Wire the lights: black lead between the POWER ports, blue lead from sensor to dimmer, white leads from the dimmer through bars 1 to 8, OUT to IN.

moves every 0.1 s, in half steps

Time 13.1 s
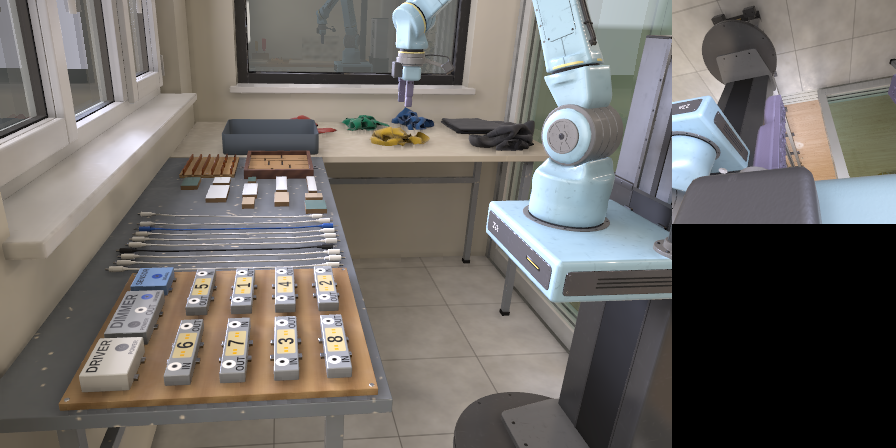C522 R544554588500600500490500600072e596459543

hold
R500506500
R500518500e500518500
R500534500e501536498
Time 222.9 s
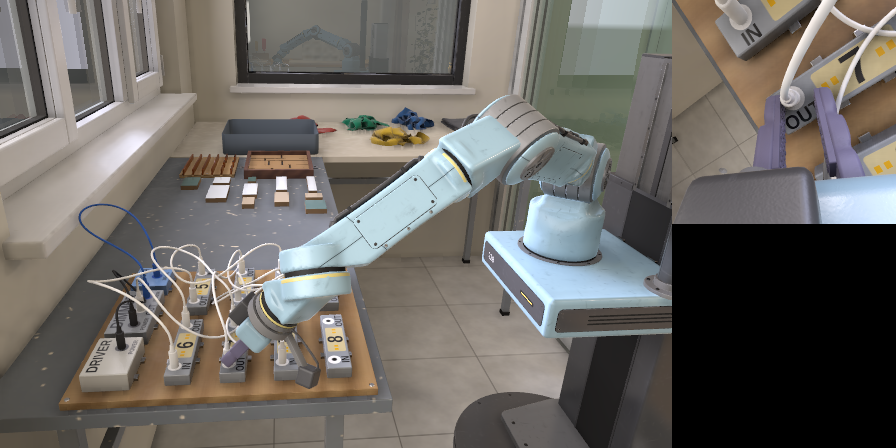C522 R463615410439578517530503595021e559540434

R502490496
R507476494
R511450494
R515426495503502499500
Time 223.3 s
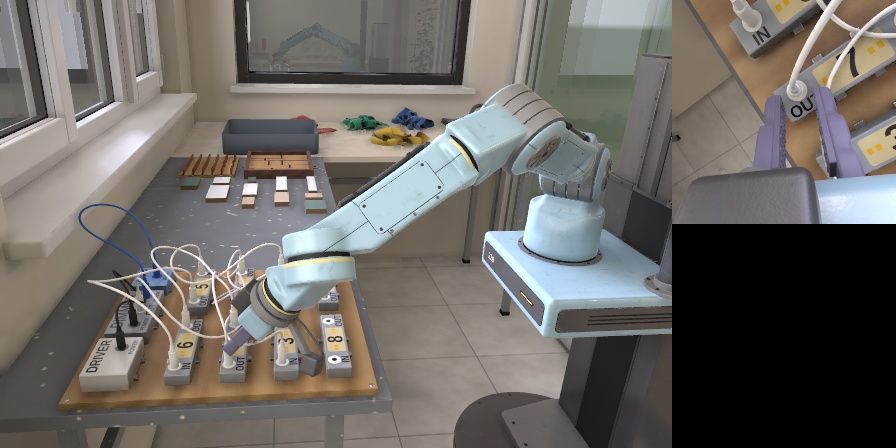C522 R464610409439578517530503595021e561537434

R514416504502498494511
R508422516502488490500
R499448539501476483500
R495474554497460477500
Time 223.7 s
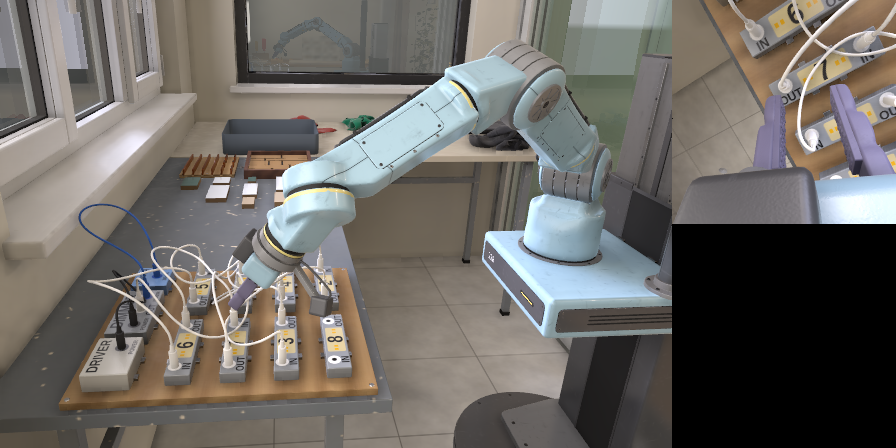C522 R466594414446583510518500598032e561523442

R494494567496450472500
R496500572500446470500
R496500570502446470500
R497500575504444469500
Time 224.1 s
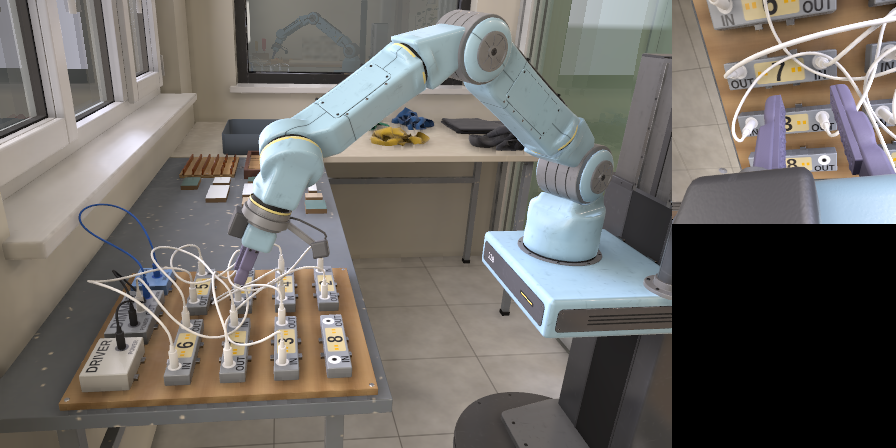C522 R465593430465593492478500598032e549512466

R496502576508444471500
R495502578512444471500
R495502578516444472500
R495504578517444475500
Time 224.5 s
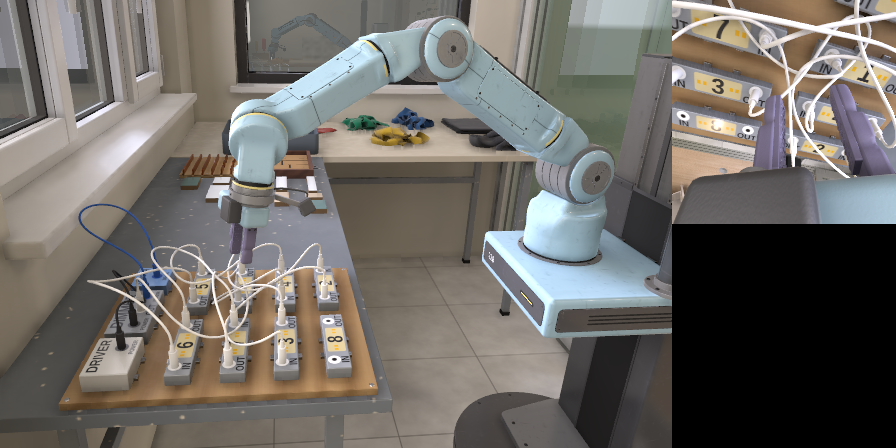C522 R464593446489599493439499580032e539514483

R495502583520444478500
R495502583522444479500
R494504582526444480500
R490510585527444483500
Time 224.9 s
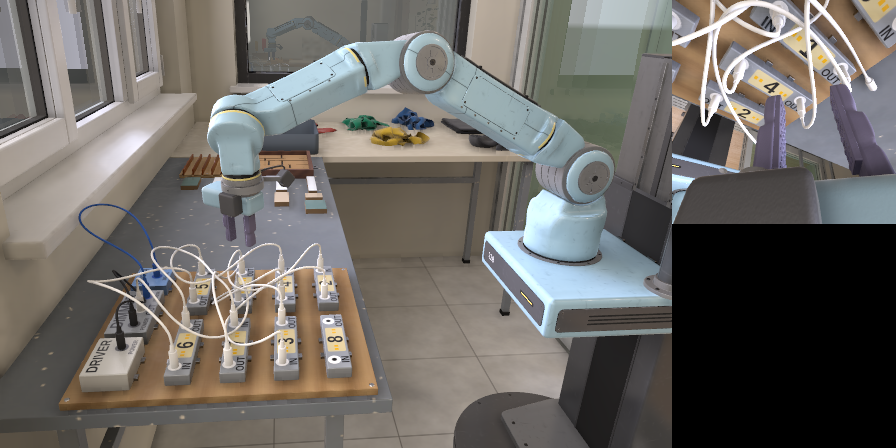C522 R462594465504600509412500548032e534520488

R491514583527444488500
R490518585530444491500
R489518582531444494500
R487520583532444496500
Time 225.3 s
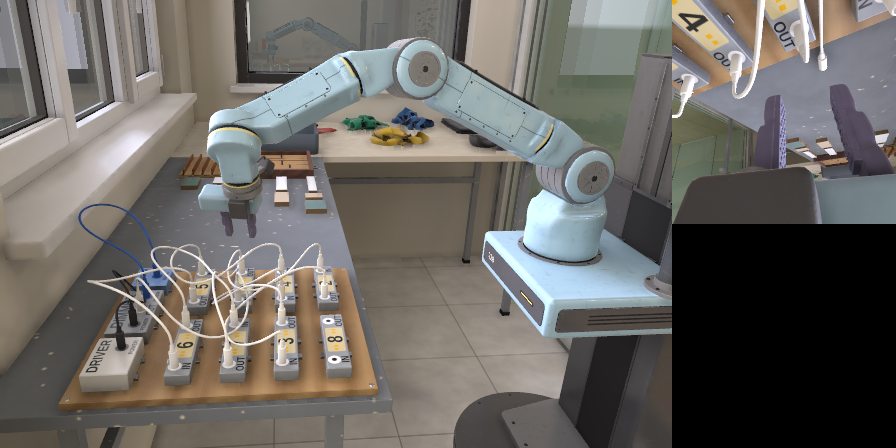C522 R460598483502594533400500507032e532523490

R487518583530446500500
R485518581529446504500
R485522576527448507500
R486530568525454508500
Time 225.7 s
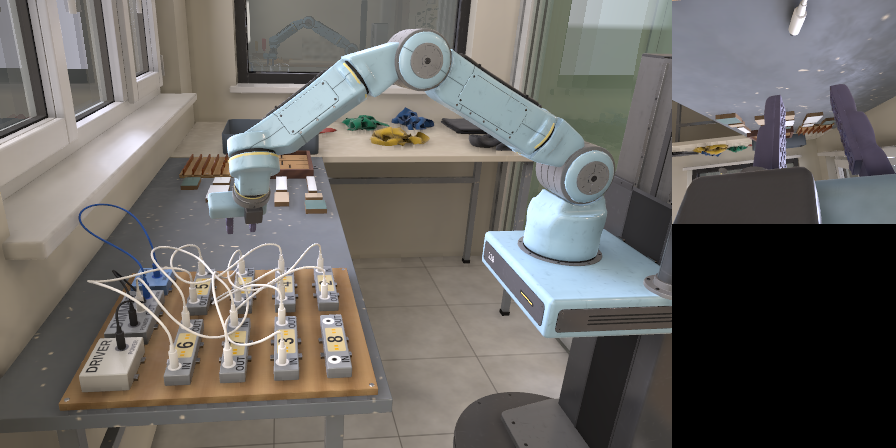C522 R457603501483585549406500467032e533519493

R490540550518466508500
R495554528511478505500
R497556512506490502500
R498542504
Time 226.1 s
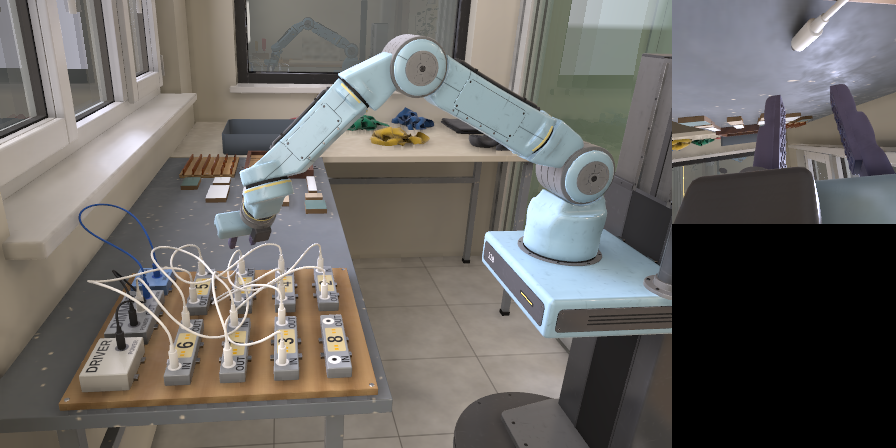C522 R455614506473581553411500454032e532521493

R500524500
R500510500
hold
hold
hold
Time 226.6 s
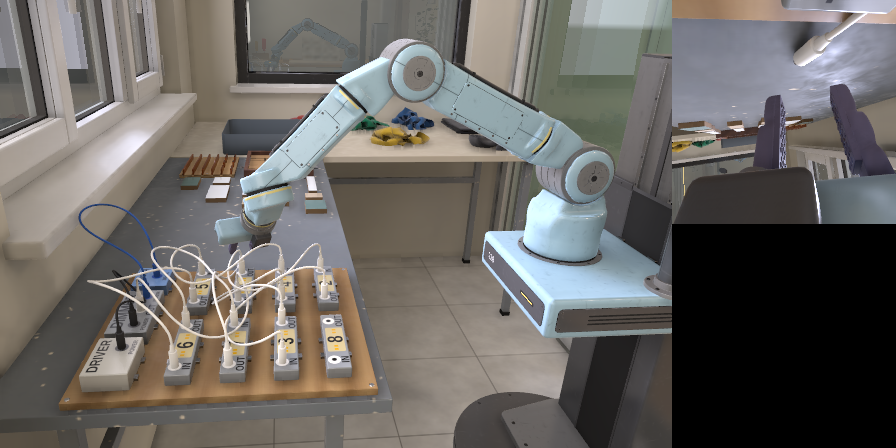C522 R455616506473581553411500454032e531523492

R499510497496498498500
R496522494493498497500
R494530493493498495500
R495532491493498495500
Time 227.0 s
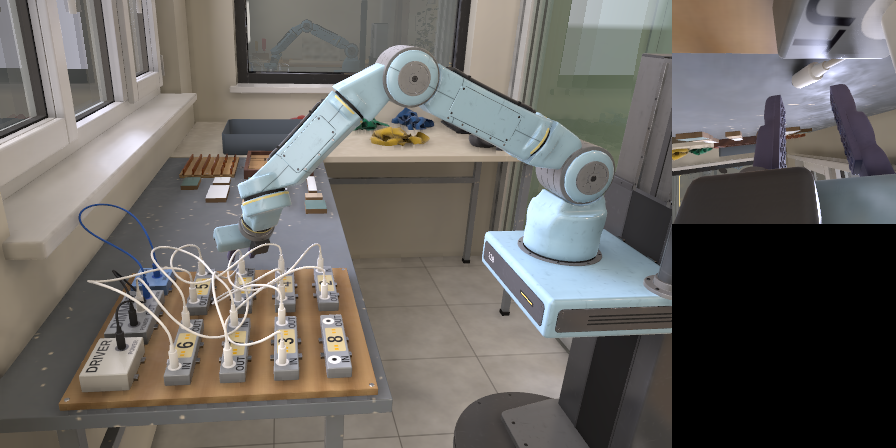C522 R455621505474583549412500453032e529526494

R497526492
R495518496498500499467
R492506492
R490502493
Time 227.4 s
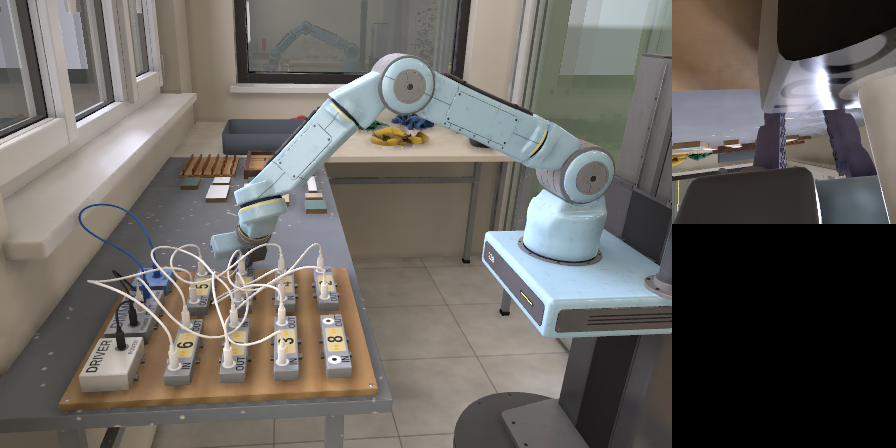C522 R454624504475584548412500453026e528529494

R490500493
R491502496
R494502498
hold
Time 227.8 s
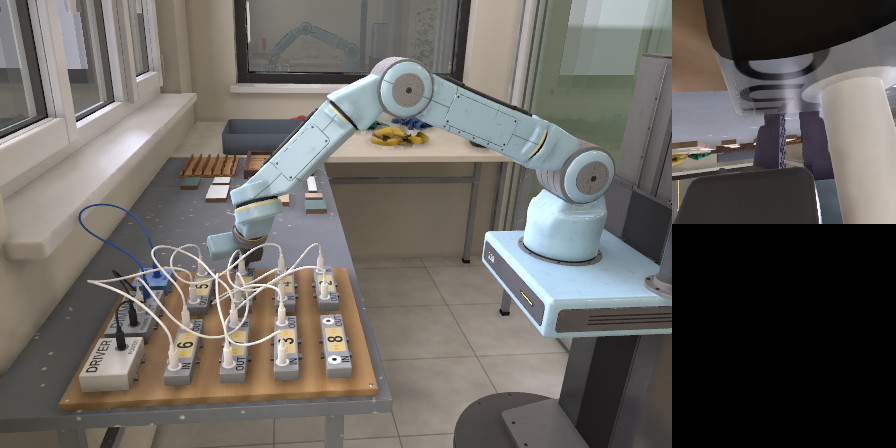C522 R452624503475584548412500453010e527531494

hold
R498488499
R501472498
R504448495497504501500
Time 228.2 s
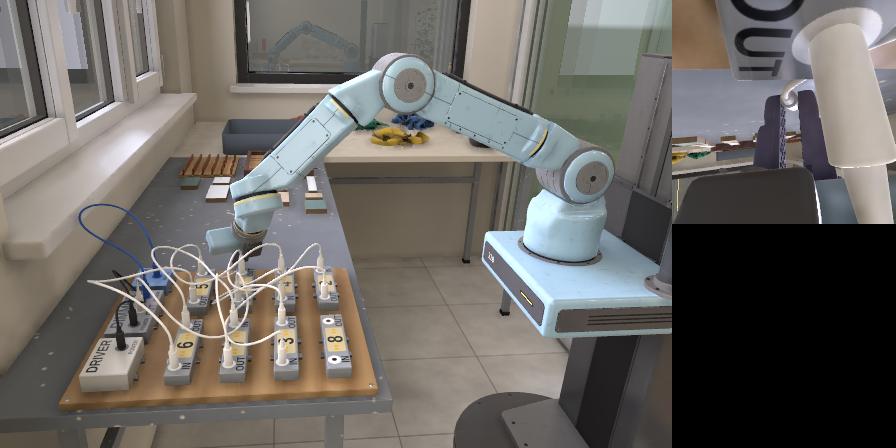C522 R452620503475584547412500453010e528529494

R510432487494510498500
R521426470485522494500
R534430451475534492500
R542432435467544490500
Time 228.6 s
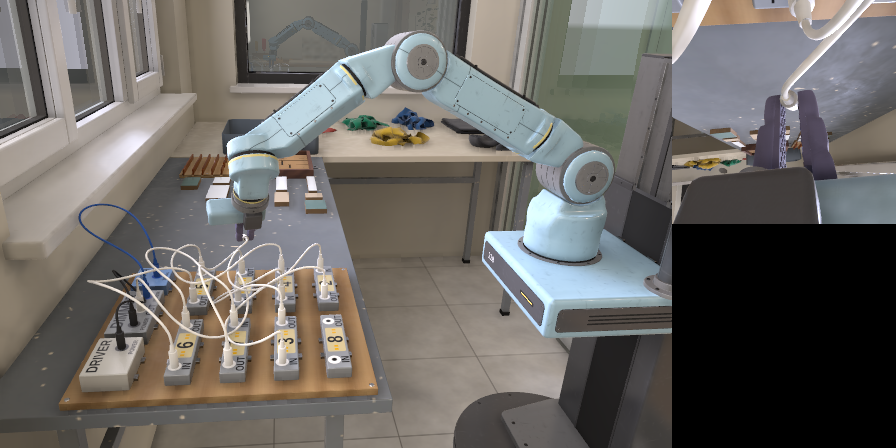C522 R458604495487591539404499472010e532520495

R547434424464550492500
R547434420461552494500
R545438419462552497500
R544444421461554501500
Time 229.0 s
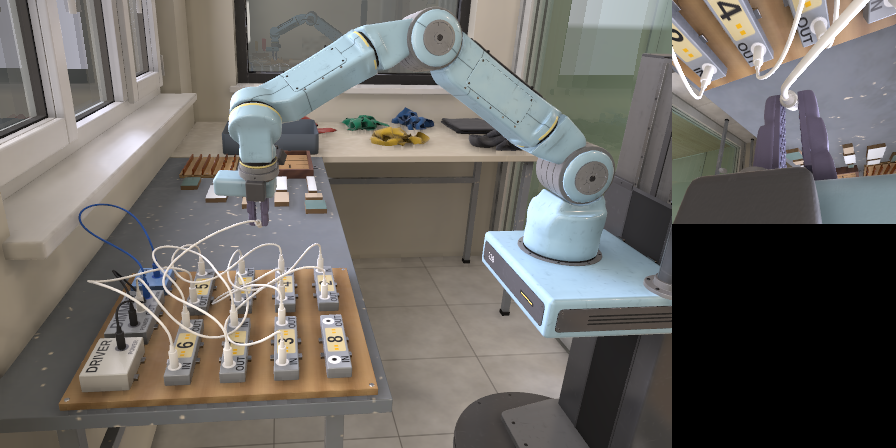C522 R468590478500599514401499510010e538511497

R542454420461554505500
R540464421463552510500
R539472419463552515500
R538476420464552518500
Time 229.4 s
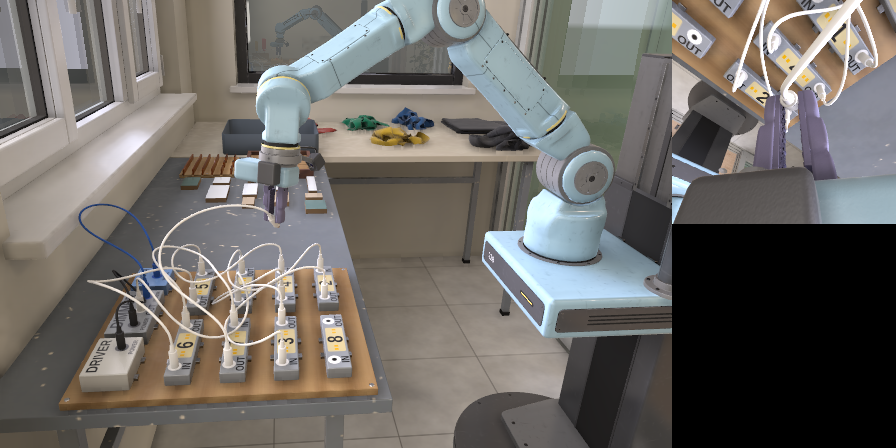C522 R476583460491599487413499549010e547500499

R537476422465552520500
R536482424470552524500
R534490430475550524500
R528494440480542522500
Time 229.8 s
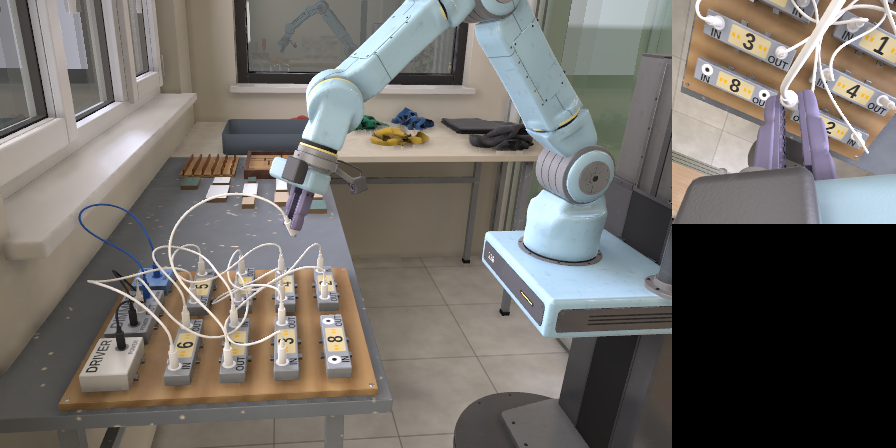C522 R484579444467591474437500578010e559490493

R522496453485534520500
R519498460490530519500
R518498462490528518500
R516500468493522517500
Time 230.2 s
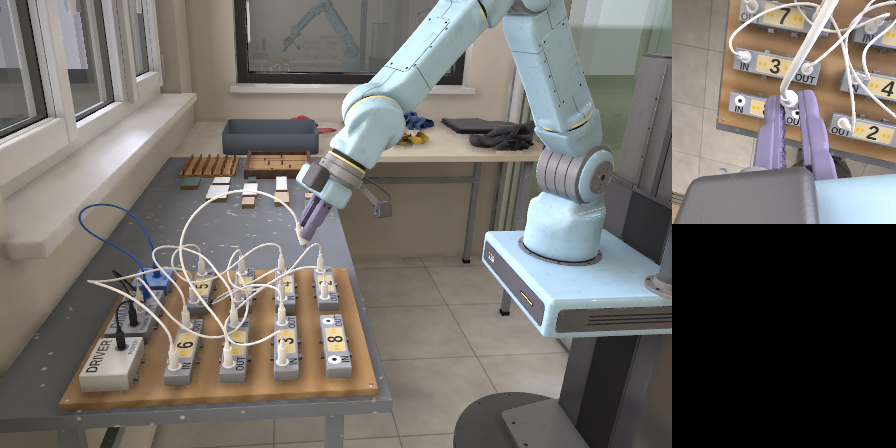C522 R489579436449583476456499590010e570487481

R514498473494520515500
R514498473495520513500
R514500473496520514500
R514500471496520514500
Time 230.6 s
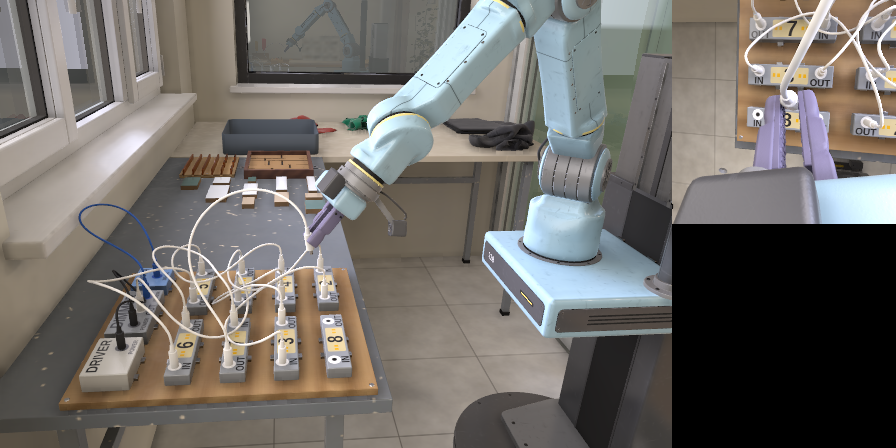C522 R492579430438576481470499595010e580488465

R518502467496520514500
R519504465496520514500
R521504461498518514500
R522510459498516514500
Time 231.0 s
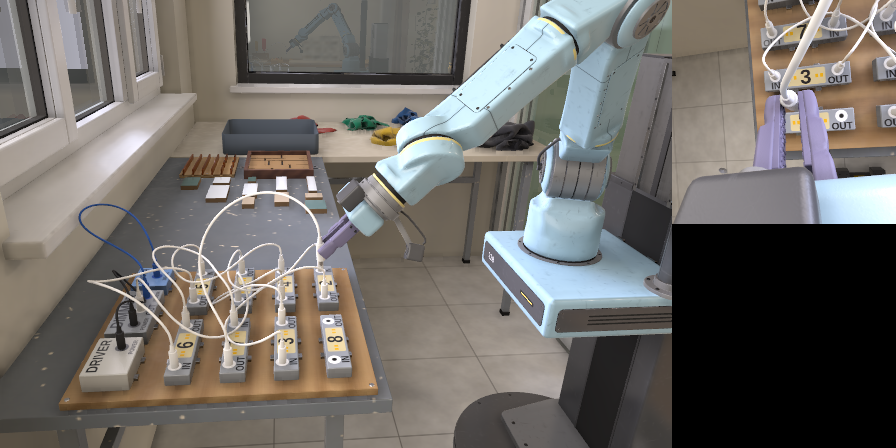C522 R496579422428568489484500599010e594495447

R527532453497512512500
R527556453498508506500
R518574468499504502500
R507584488
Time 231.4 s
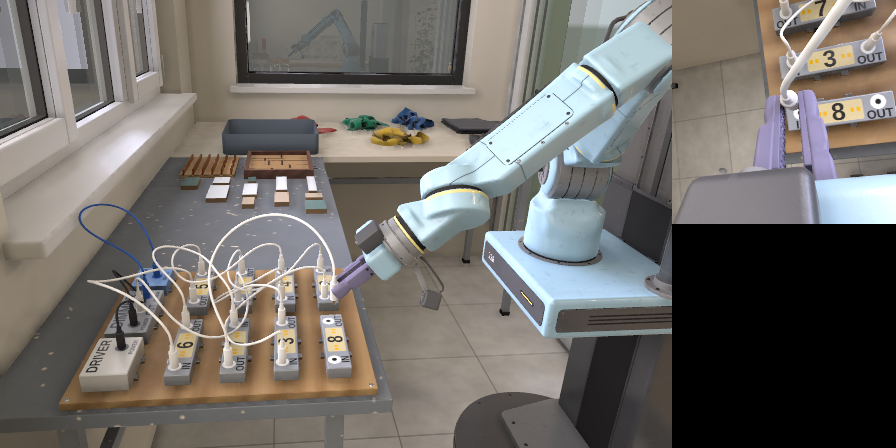C522 R501592414425565492490500599010e602508432

R503588497
R503578499
R501554503
R499532502
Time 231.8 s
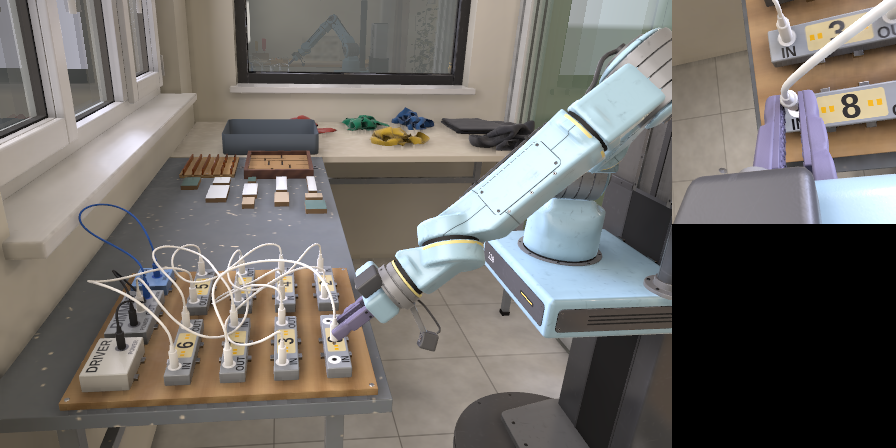C522 R501607414425565492489500599010e598518426

R500514500
hold
hold
hold
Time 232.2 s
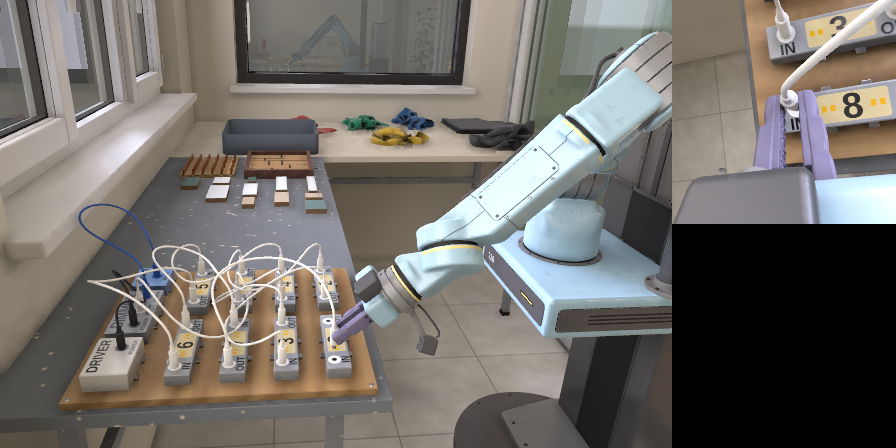C522 R501608414425565492489500599010e598519425

hold
hold
hold
hold
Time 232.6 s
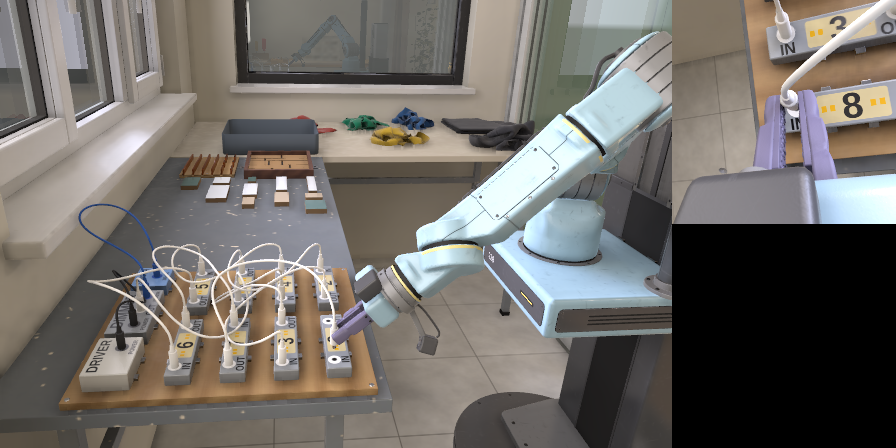C522 R501608414425565492489500599010e598519425

R500508500499500502500
R500516500e509524484
R501524498499502502500e508528482
R503526499
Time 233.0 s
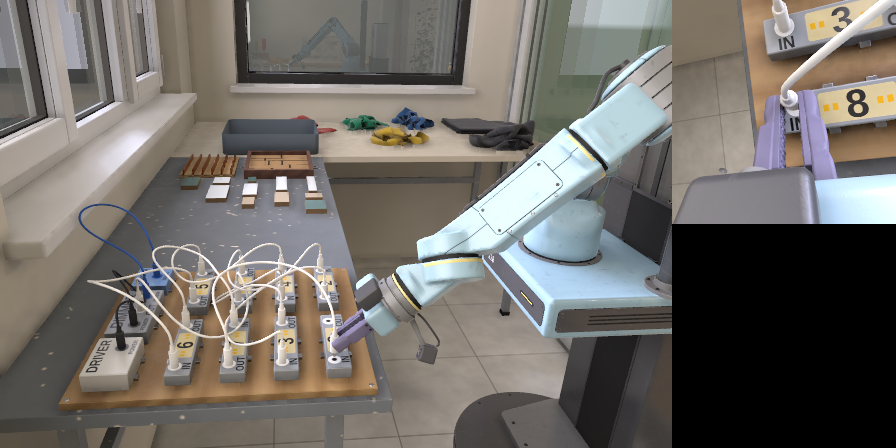C522 R501612413424564492490501600010e599523423

R499524502499500502500
R499524502
R500524500
R500528500
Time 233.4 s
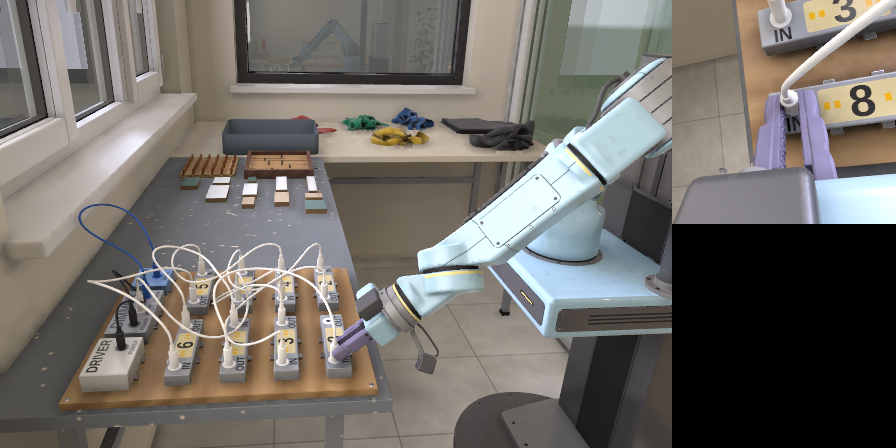C522 R501615414423563491490501599010e598527421

R500522500
hold
R500514500
R500504500
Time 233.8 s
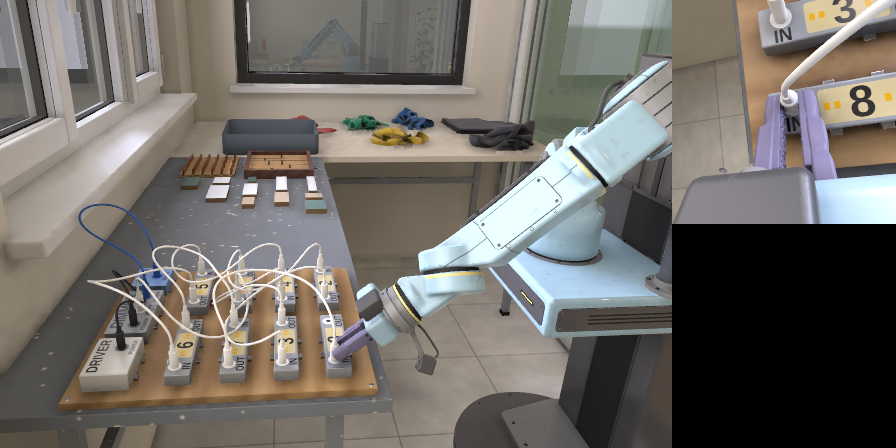C522 R501615414422563492490501599010e599527420

hold
R500502500
hold
hold
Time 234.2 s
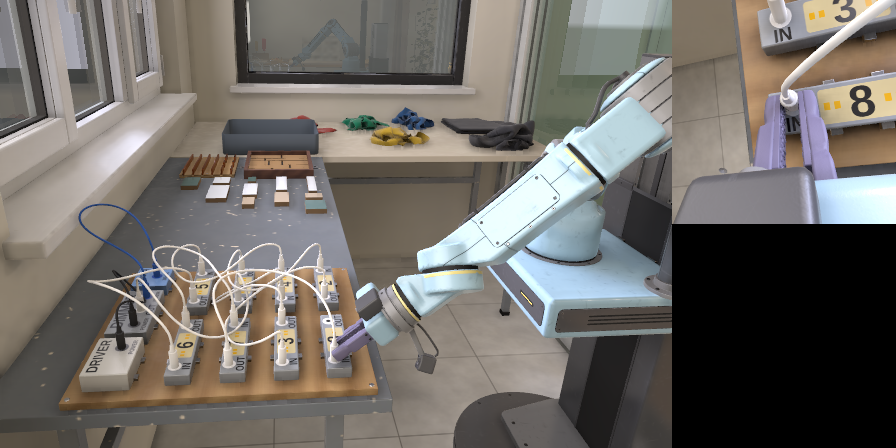C522 R501615414423563492490501599010e598526421

R500502500501500498511
R501502498
hold
hold
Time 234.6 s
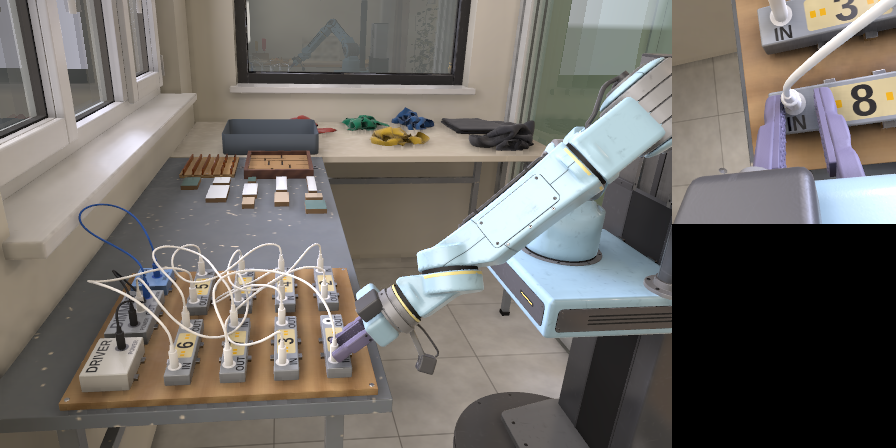C522 R501615414424564492490501599021e598526421

hold
R502498496
R504490495
R510478498
R513458499
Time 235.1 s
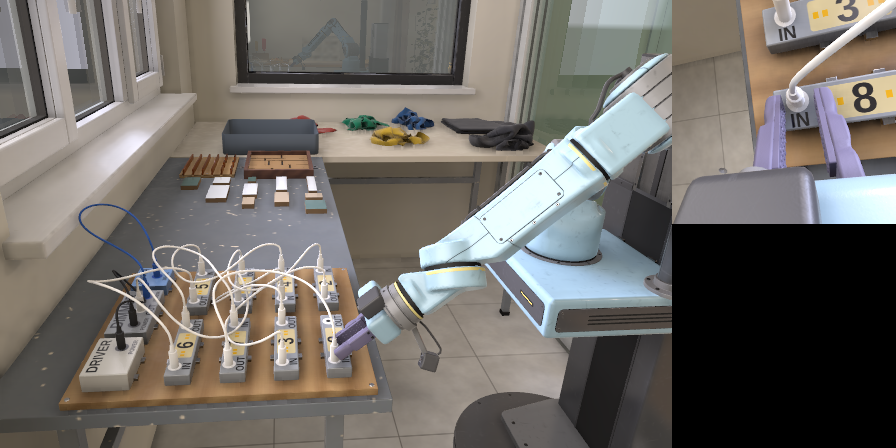C522 R502613413424564492490501599021e600525422

R517432501
R522412505502502496500
R527402509502502490500
R536400517503502482540
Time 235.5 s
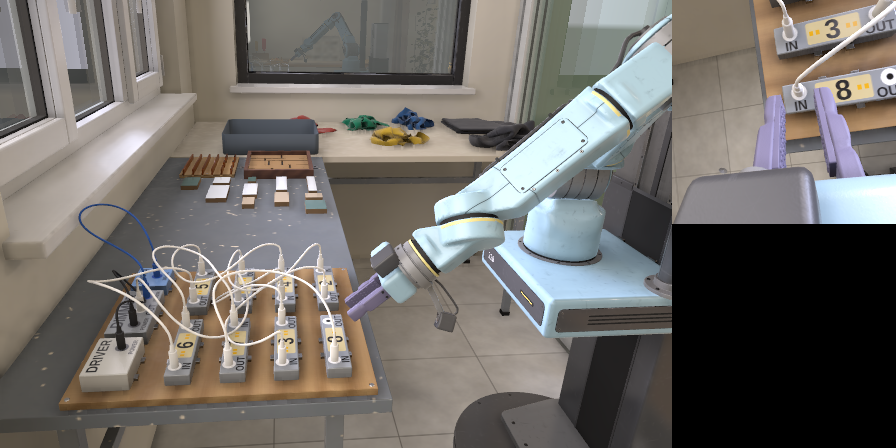C522 R507595414426567493490500600021e606510430

R547406527504502471540
R558414531504500460540
R561422535505500457537
R554432531503500462500
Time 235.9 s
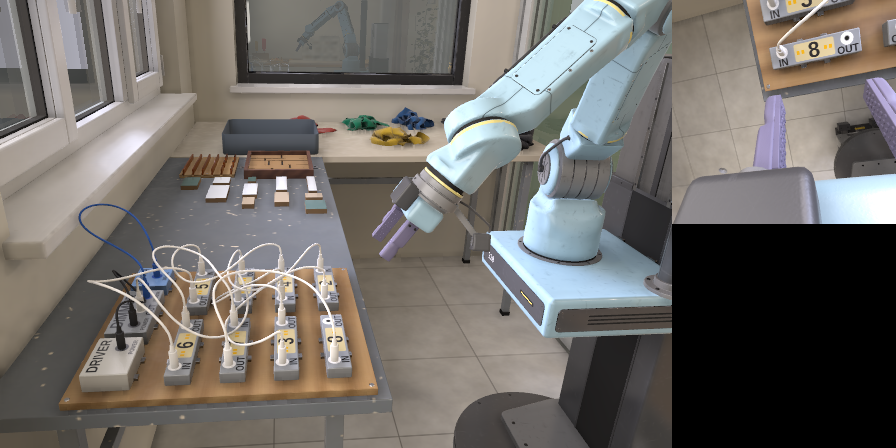C522 R519576421446584495491500600062e608489451

R540454519503500473500
R523474512503500484500
R509490504501500492500
R502498501
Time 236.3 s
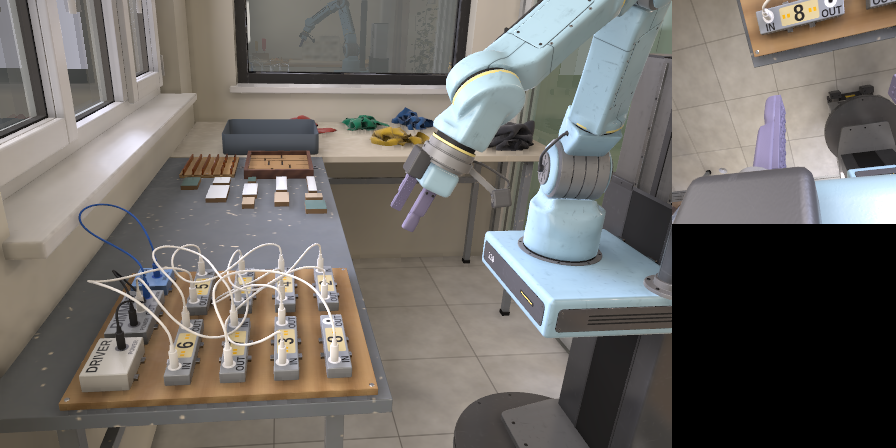C522 R525569424458591496491500600072e608483460

hold
hold
hold
hold
